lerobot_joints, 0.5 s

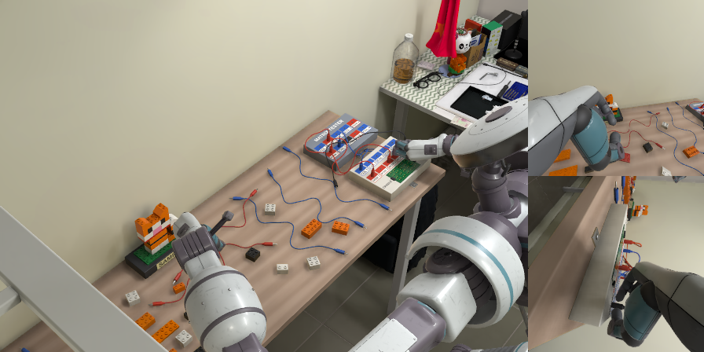R joints 114 96 -123 128 -42 -27 49, 600 -458 53, 80 -41 -44, 49 87 8, 7, tips 24 39 133, 26 78 135, 9 54 92. L joints 86 91 -52 115 107 -46 31, 638 399 277, 1 -58 -82, -100 0 -1, 6, tips 24 -39 133, 26 -78 135, 8 -54 92. Torso joints 423. Camera -244 1157 1560, 50 -54 -68, -74 -67 -1
{"right_j1.pos": 114.2, "right_j2.pos": 95.5, "right_j3.pos": -122.8, "right_j4.pos": 128.4, "right_j5.pos": -42.1, "right_j6.pos": -27.0, "right_j7.pos": 48.6, "right_grip.pos": 5, "right_thumb_x.pos": 24.1, "right_thumb_y.pos": 38.9, "right_thumb_z.pos": 133.3, "right_index_x.pos": 26.2, "right_index_y.pos": 77.5, "right_index_z.pos": 135.2, "right_middle_x.pos": 8.9, "right_middle_y.pos": 54.1, "right_middle_z.pos": 92.2, "left_j1.pos": 85.7, "left_j2.pos": 91.0, "left_j3.pos": -52.4, "left_j4.pos": 114.7, "left_j5.pos": 106.6, "left_j6.pos": -46.2, "left_j7.pos": 30.8, "left_grip.pos": 5, "left_thumb_x.pos": 24.1, "left_thumb_y.pos": -39.4, "left_thumb_z.pos": 132.9, "left_index_x.pos": 26.2, "left_index_y.pos": -77.7, "left_index_z.pos": 135.3, "left_middle_x.pos": 8.1, "left_middle_y.pos": -54.0, "left_middle_z.pos": 92.4, "t1.pos": 422.5}

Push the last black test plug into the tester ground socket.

{"right_j1.pos": 113.5, "right_j2.pos": 97.8, "right_j3.pos": -119.7, "right_j4.pos": 131.1, "right_j5.pos": -36.5, "right_j6.pos": -25.9, "right_j7.pos": 43.2, "right_grip.pos": 5, "right_thumb_x.pos": 23.4, "right_thumb_y.pos": 38.8, "right_thumb_z.pos": 132.5, "right_index_x.pos": 26.1, "right_index_y.pos": 77.4, "right_index_z.pos": 135.2, "right_middle_x.pos": 8.9, "right_middle_y.pos": 54.1, "right_middle_z.pos": 92.3, "left_j1.pos": 85.7, "left_j2.pos": 91.1, "left_j3.pos": -52.4, "left_j4.pos": 114.7, "left_j5.pos": 106.6, "left_j6.pos": -46.2, "left_j7.pos": 30.8, "left_grip.pos": 5, "left_thumb_x.pos": 24.1, "left_thumb_y.pos": -39.5, "left_thumb_z.pos": 132.9, "left_index_x.pos": 26.1, "left_index_y.pos": -77.4, "left_index_z.pos": 135.2, "left_middle_x.pos": 8.1, "left_middle_y.pos": -54.1, "left_middle_z.pos": 92.6, "t1.pos": 422.5}
